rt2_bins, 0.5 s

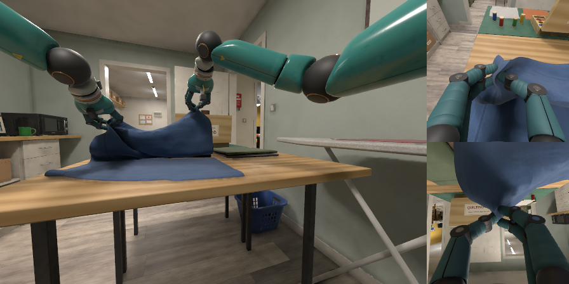R 760 -137 217, 83 0 -56, 0 100 0, 0, tips 0 -6 143, 12 7 145, -12 5 144. L 774 173 141, 88 0 -47, 1 -100 1, 0, tips 0 6 142, 12 -8 144, -12 -9 145. Base. Camera 175 -27 110, 95 -30 -6, -30 -95 0

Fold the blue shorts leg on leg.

0 91 129 100 128 126 128 255 128 128 128 128 128 128 128 128 128 108 128 112 128 124 128 255 128 128 128 128 128 128 128 128 128 128 128 128
